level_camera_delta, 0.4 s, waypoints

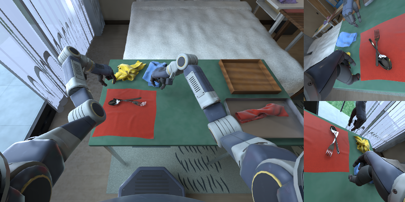R 34 578 488, -2 100 1, -87 -2 49, 17, tips 15 25 124, 15 69 125, 6 43 74, -10 40 66, -21 39 60. L -240 585 513, 1 100 0, -93 1 -37, 17, tips 15 -25 124, 15 -69 125, 6 -44 75, -10 -40 66, -22 -39 59. Base. Head 0 57. Camera 1452, 0 83 56, 100 0 0

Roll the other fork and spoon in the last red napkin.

R472528513500480500501t500500500i500500500m500500499r500500500l501500499 L498523504501504500499t500500500i500500500m500500500r500500500l500499499 B500500500
